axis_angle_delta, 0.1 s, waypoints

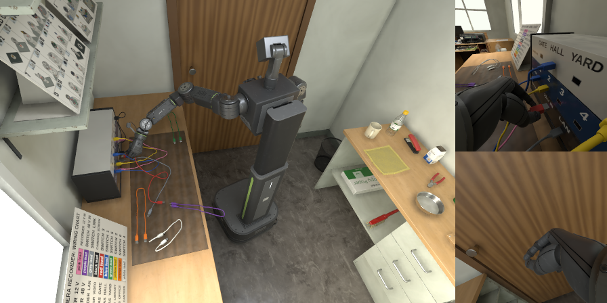R 500 -180 201, 56 74 -37, 76 -64 -11, 0, tips 10 36 103, 17 43 105, 5 36 58, -8 35 51, -18 33 46. L 271 718 128, 18 61 -77, 96 -28 0, 3, tips 12 -27 104, 13 -49 105, 6 -38 52, -8 -36 47, -18 -35 43. Base. Camera -759 769 1282, 53 -37 -76, -49 -87 8

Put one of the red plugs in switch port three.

right position: 0.0 0.0 0.0; rotation: 0.38 -0.80 -0.47 0.5; thumb: 0.2 0.3 -0.1; index: 0.0 -0.3 -0.1; middle: 0.0 0.0 0.0; ring: 0.0 0.0 0.0; little: 0.0 0.0 0.1
left position: 0.1 0.5 0.1; rotation: -0.25 -0.64 0.73 2.1; gripper: 0.0; thumb: 0.1 -1.1 -0.4; index: 0.2 1.2 -0.4; middle: 0.0 0.0 0.1; ring: 0.0 0.1 0.1; little: 0.1 0.1 0.1
base: 0.0 0.0 0.0
